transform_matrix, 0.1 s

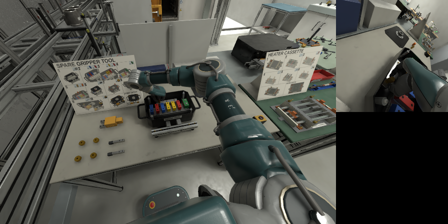R 616 -113 908, 1 0 -100, 10 -99 0, 7, tips 10 31 124, 16 62 125, 7 45 63, -10 43 56, -22 42 51. Base. Head -17 52. Camera 127 -24 1423, 59 -18 -79, -29 -96 0
matrix: 0.995 0.101 0.013 0.616 0.101 -0.995 0.003 -0.113 0.013 -0.001 -1.000 0.908; gripper: 0.007; thumb: 0.010 0.031 0.124; index: 0.016 0.062 0.125; middle: 0.007 0.045 0.063; ring: -0.010 0.043 0.056; little: -0.022 0.042 0.051
base: 0.000 0.000 0.000
head: -0.295 0.908

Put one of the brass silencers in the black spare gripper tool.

matrix: 0.995 0.101 0.013 0.615 0.101 -0.995 0.003 -0.113 0.014 -0.002 -1.000 0.913; gripper: 0.013; thumb: 0.012 0.025 0.124; index: 0.015 0.068 0.125; middle: 0.007 0.043 0.066; ring: -0.010 0.041 0.059; little: -0.022 0.040 0.054
